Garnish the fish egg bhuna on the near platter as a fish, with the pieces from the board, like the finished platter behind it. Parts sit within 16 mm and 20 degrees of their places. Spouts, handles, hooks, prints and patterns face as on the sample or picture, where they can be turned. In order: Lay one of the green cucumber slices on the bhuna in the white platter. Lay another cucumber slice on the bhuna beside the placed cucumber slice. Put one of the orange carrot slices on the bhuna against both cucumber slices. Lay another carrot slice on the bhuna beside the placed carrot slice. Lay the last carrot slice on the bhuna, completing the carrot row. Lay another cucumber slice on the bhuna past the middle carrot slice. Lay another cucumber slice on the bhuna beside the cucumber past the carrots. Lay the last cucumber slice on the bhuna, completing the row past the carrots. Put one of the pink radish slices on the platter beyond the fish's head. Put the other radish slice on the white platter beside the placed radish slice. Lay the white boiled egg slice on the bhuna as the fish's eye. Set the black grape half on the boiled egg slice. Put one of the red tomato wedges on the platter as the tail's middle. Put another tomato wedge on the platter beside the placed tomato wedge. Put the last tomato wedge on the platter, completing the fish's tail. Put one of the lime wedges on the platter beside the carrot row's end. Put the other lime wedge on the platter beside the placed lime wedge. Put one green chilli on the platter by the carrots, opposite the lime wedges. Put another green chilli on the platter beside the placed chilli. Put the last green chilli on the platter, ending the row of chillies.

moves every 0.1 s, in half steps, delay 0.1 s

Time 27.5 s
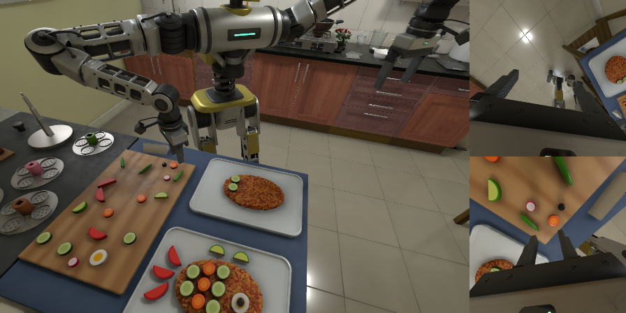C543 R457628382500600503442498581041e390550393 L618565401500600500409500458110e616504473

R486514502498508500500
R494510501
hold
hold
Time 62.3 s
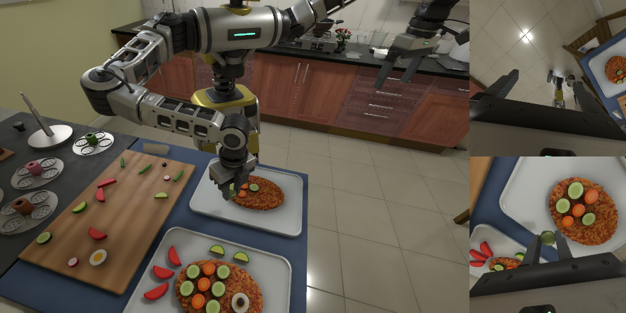C543 R506625344500600500580500560029e435559361 L618565401500600500409500458110e616504473

R567526522500524500500
R548532516500522500500
R525534509
R508532503500504498500
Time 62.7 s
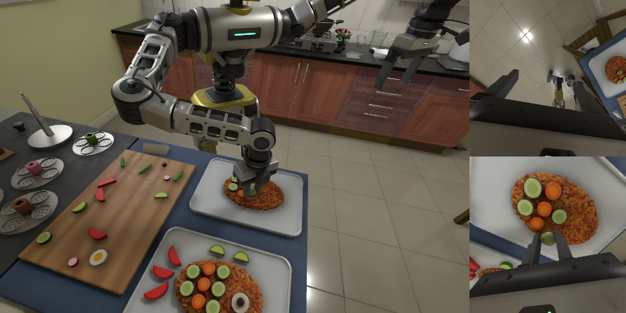C543 R519631348499600500589501546029e449563359 L618566401500600500409500458110e616504473

R500526500
R500516500500500500507
hold
R500502500
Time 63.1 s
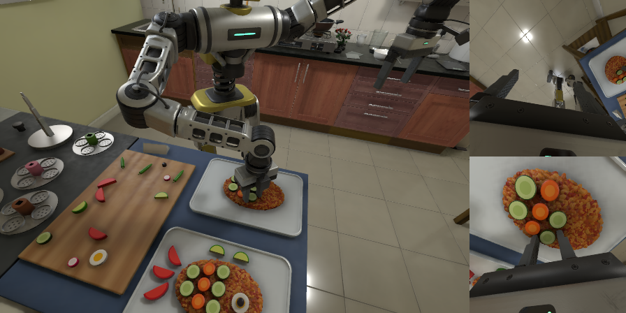C543 R520636348500600500589500545036e450566360 L618565401500600500409500458110e616504473

hold
hold
hold
R500484500
R496470498500498500500
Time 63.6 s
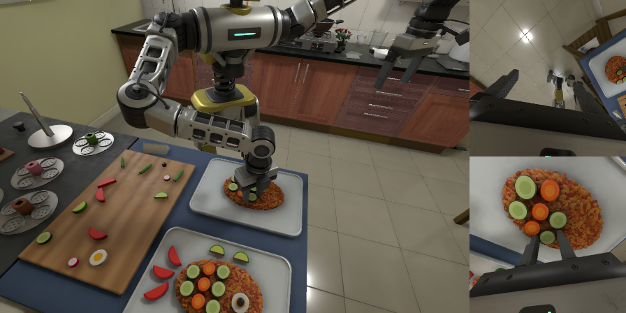C543 R520636348500600500589500546036e450566360 L618565401500600500409500458110e616504473

R481460494500488498500
R461458491500476500509
R434466484500472500500
R415476478500470500500
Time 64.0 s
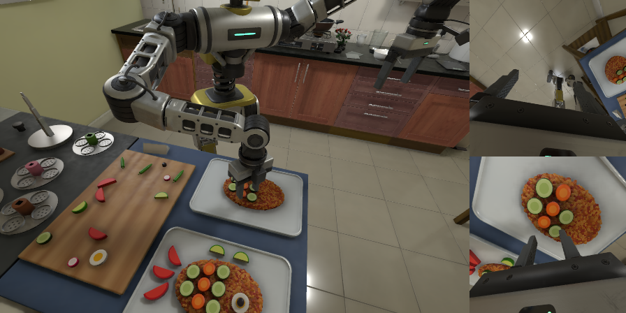C543 R514627347500600499583500556045e445562359 L618565401500600500409500458110e616504473

R402490476500470500500
R396496474500470500500
R394500474502472502500
R394500474502472502500
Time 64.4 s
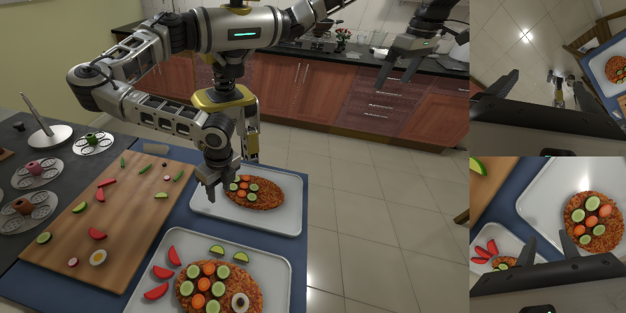C543 R492625341501600499569500573045e426558363 L618566401500600500409500458110e616504473

R394502474500470500500
R394502473500470500500
R394500473500470500500
R394500473500470500500
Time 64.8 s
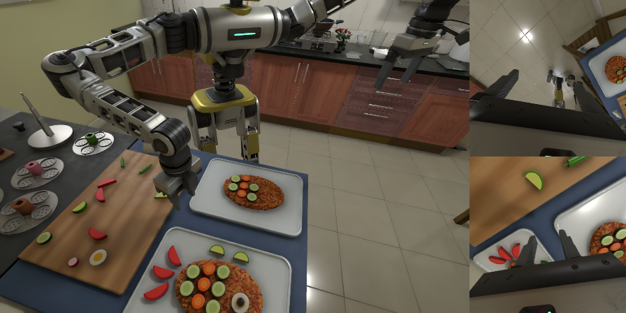C543 R469625336500600500551500586045e410556372 L618565401500600500409500458110e616504473

R394500473500470500500
R394500474500470502500
R394500474498470502500
R394500473498470500500
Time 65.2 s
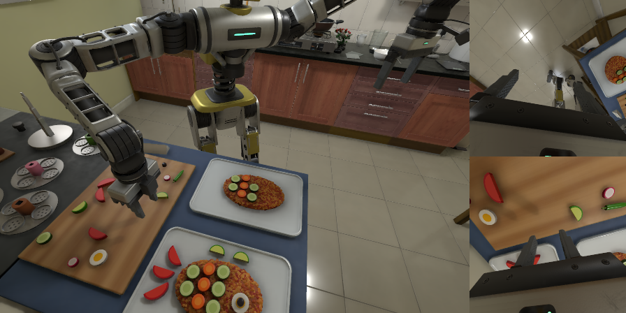C543 R446625330500600500531500595045e400553381 L618565401500600500409500458110e616504473

R394500473500470500500
R394500473500470500500
R394500474500470500500
R394500474500470500500
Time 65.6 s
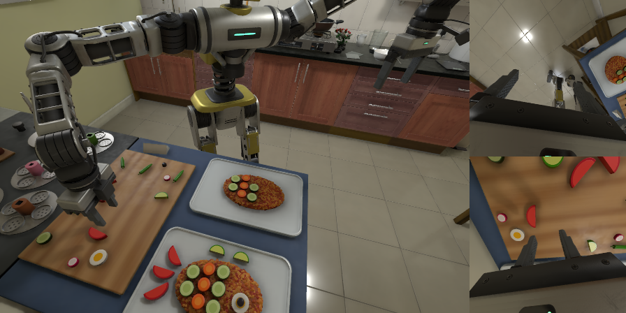C543 R423625324501600500509500600045e394551387 L618565401500600500409500458110e616504473

R394502473500470502500
R396504472498470502500
R404510475498470500500
R413514478500468500500
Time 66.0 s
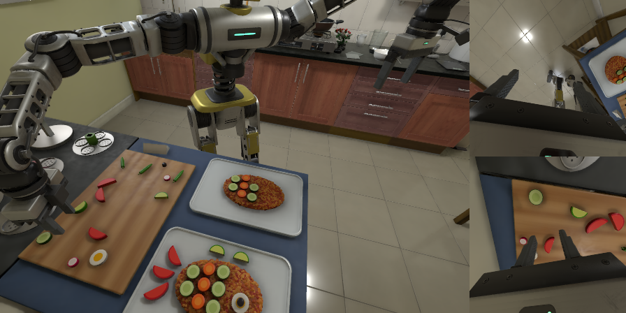C543 R400626318500600500487500599045e393551388 L618565401500600500409500458110e616504473

R429520482500468502500e519508476
R448522486500472502500
R469518490498480502500
R486518498500486500500
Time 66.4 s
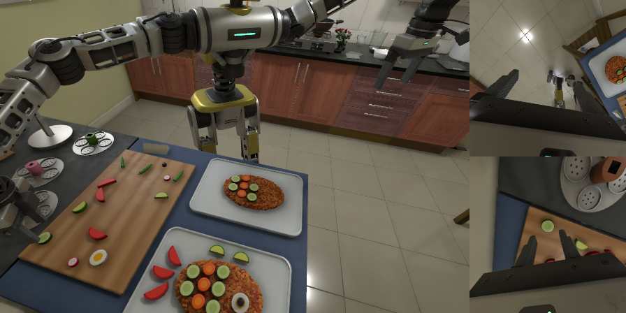C543 R386630315500600500466500594045e397553383 L618566401500600500409500458110e616504473

R496510500
hold
hold
hold
R500524500
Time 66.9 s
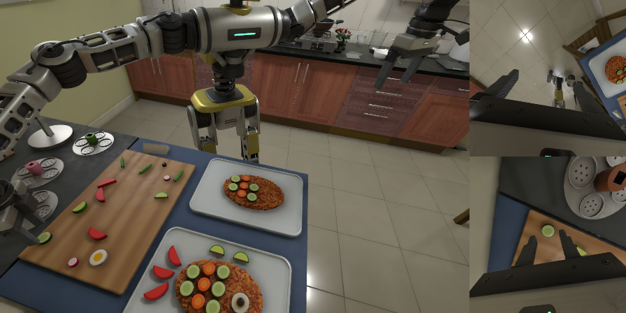C543 R385632315500600500462500593045e398554382 L618565401500600500409500458110e616504473

R500544500
R500540498
R498524498
R500510500
